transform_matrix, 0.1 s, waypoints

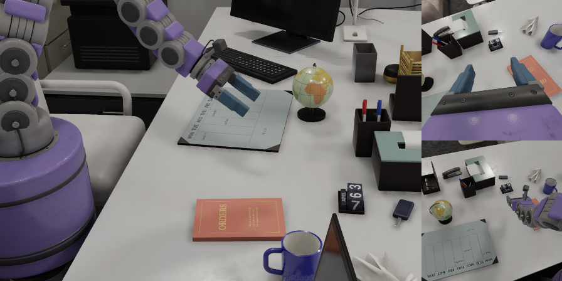R 459 -351 233, 34 -76 -55, -91 -41 0, 80. Camera -451 -1176 805, 60 64 -48, 71 -70 -5
matrix: 0.231 -0.912 0.340 0.459 -0.502 -0.411 -0.761 -0.351 0.834 0.005 -0.552 0.233; gripper: 0.080

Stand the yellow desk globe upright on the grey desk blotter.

matrix: 0.365 -0.789 0.494 0.523 -0.405 -0.612 -0.679 -0.334 0.839 0.048 -0.543 0.233
